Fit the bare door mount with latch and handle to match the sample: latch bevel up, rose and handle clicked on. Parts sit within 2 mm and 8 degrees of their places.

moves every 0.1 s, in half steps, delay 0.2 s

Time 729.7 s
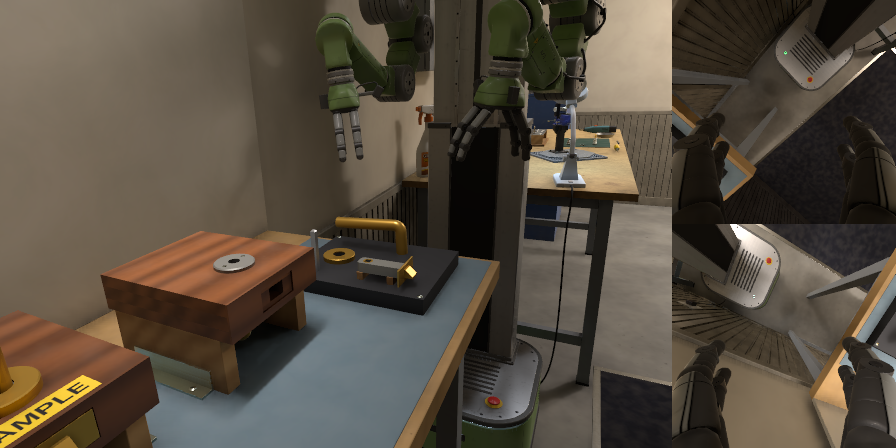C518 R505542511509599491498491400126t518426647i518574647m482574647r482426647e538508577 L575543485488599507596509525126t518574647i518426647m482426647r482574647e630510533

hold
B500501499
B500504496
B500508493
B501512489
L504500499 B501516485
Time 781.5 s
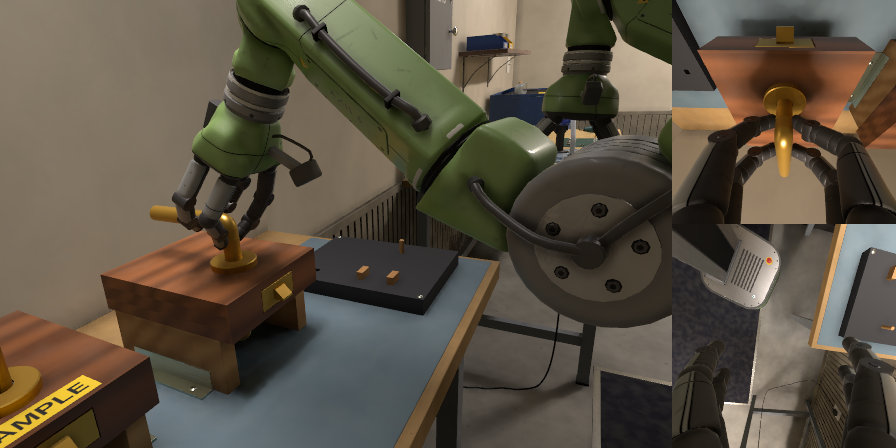C518 R580542415489599494405492529126t518426647i518574647m482574647r482426647e635509364 L463539376459588525450502413011t519513645i518486645m482487645r482514645e540524317

hold
hold
hold
L503494500
hold
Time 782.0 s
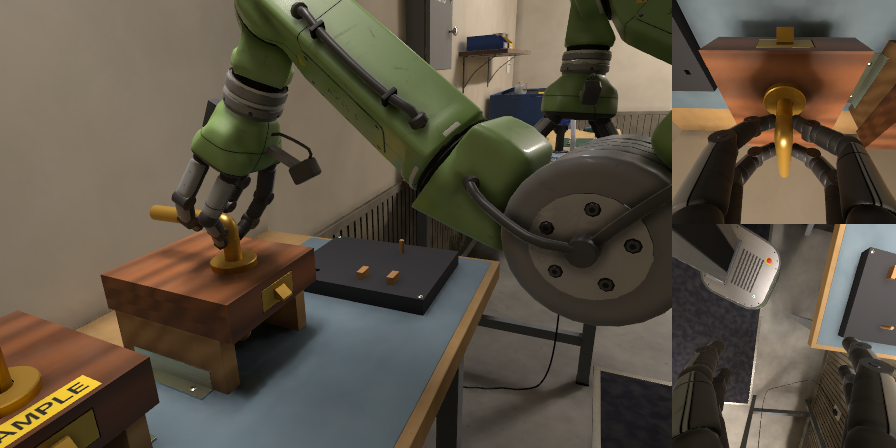C518 R580542415489599494405491530126t518426647i518574647m482574647r482426647e635509363 L463539376460588525450502413011t519513645i518486645m482487645r482514645e540524317

hold
Lt500480490i500530484m500529484r500472485
Lt499500500i500501500m500501500r500499500
Lt500501500i500499500m500499500r500501500
Lt500501500i500499500m500499500r500501500
Lt500501499i500499499m500499499r500500499
Lt500502499i500499499m500499499r500501499
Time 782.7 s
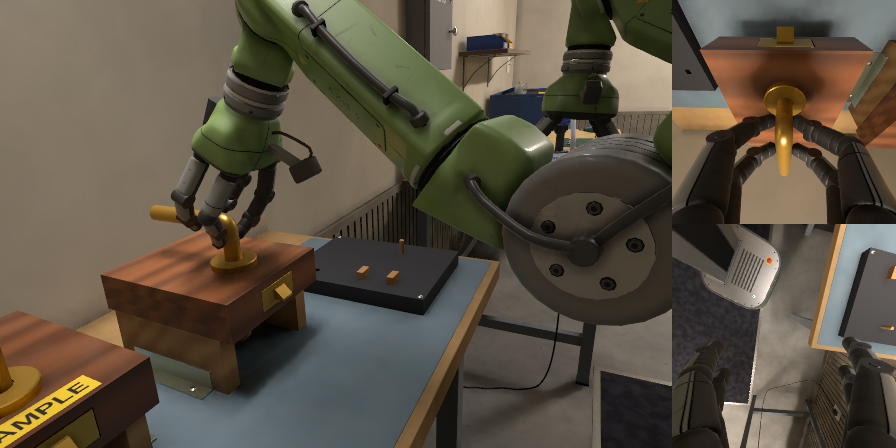C518 R580542415489599494405491530126t518426647i518574647m482574647r482426647e635508363 L463539376459588525450502413016t518516645i518484646m482484646r482517646e540524317

Lt500503499i500498499m500498499r500502499
Lt500502500i500498500r500502500
L509488499t500506501i500493501m500493501r500506501
L512462496t500512502i500488501m500487501r500512502
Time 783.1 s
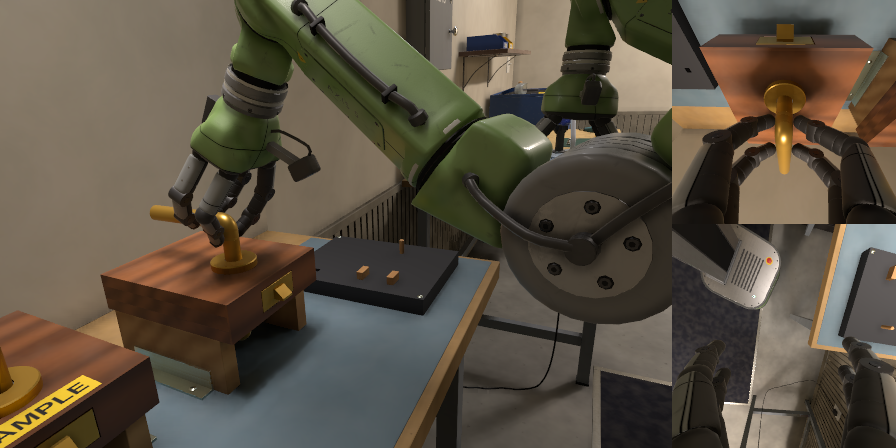C518 R580542415489599494405492530126t518426647i518574647m482574647r482426647e635509363 L462538376459588525450502413020t518518644i518482645m482483645r482518645e540523317

L530446486t500513501i500487500m500486501r500513501
L555444473t500509501i500490501
L576452463i500495500r500505500
L588462454
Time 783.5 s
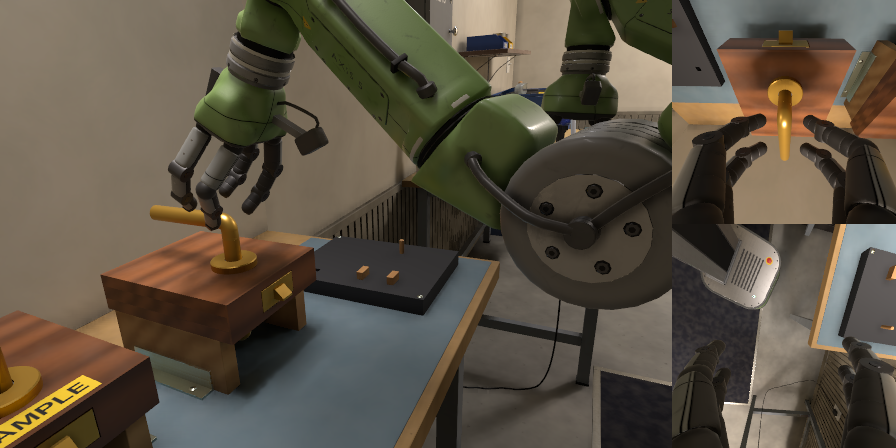C518 R580542415489599494405492530126t518426647i518574647m482574647r482426647e635509363 L466530374459588526450502413044t518530646i518471646m482471646r482529646e540521317

L586474456t500501500
L576482463
L556488472
L536492482
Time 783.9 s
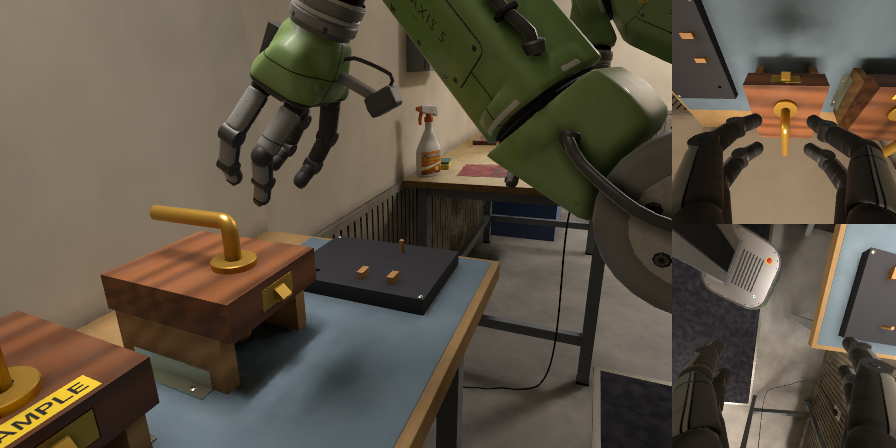C518 R580542415489599494405491530126t518426647i518574647m482574647r482426647e635508363 L483523365458587526450502413049t518533646i518467646m482468646r482532646e550520310

L522498489
hold
hold
hold
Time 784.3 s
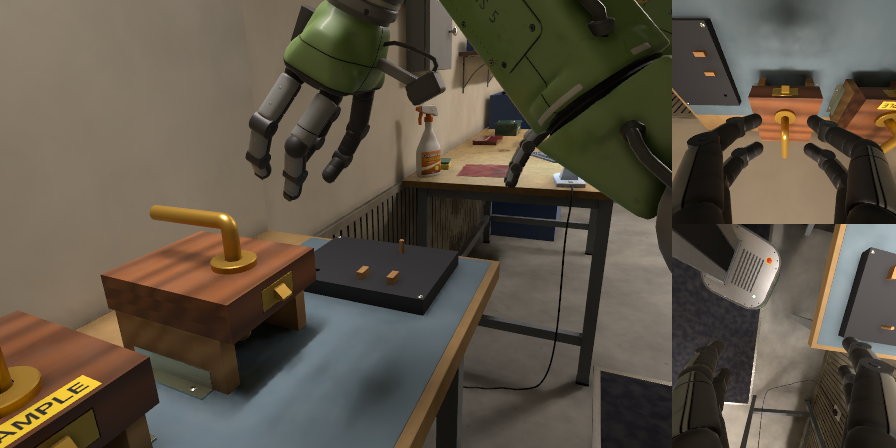C518 R580542415489599494405492530126t518426647i518574647m482574647r482426647e635509364 L489521362459587526450502413050t518533646i518467646m482468646r482532646e555519305

L506500501
hold
hold
hold
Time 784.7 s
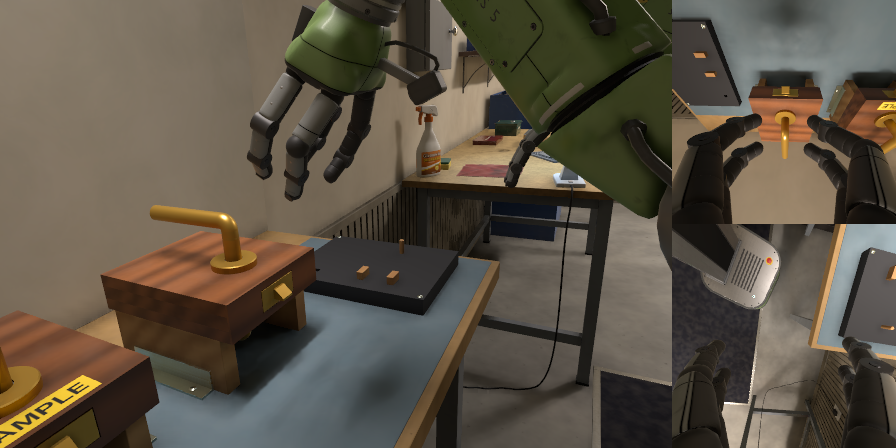C518 R580542415489599494405491530126t518426647i518574647m482574647r482426647e635509363 L489521362459588525450502413050t518533646i518467646m482468646r482532646e555519305

hold
hold
hold
hold
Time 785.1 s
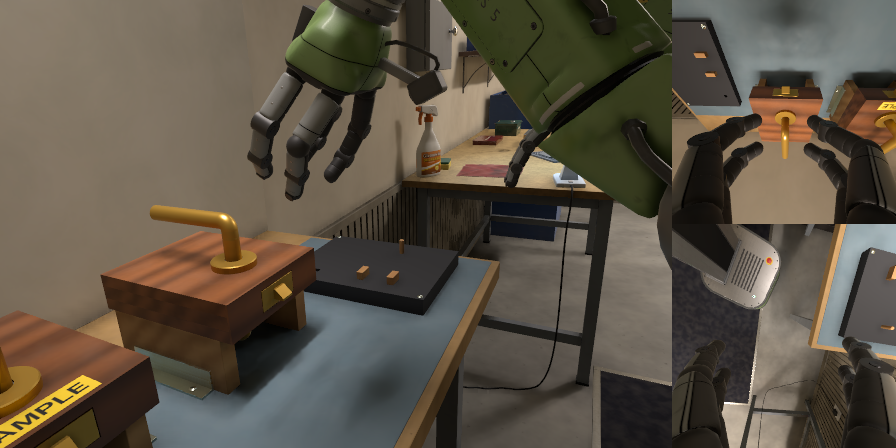C518 R580542415489599494405491530126t518426647i518574647m482574647r482426647e635509363 L489521362459588525450502413050t518533646i518467646m482468646r482532646e555519305

done
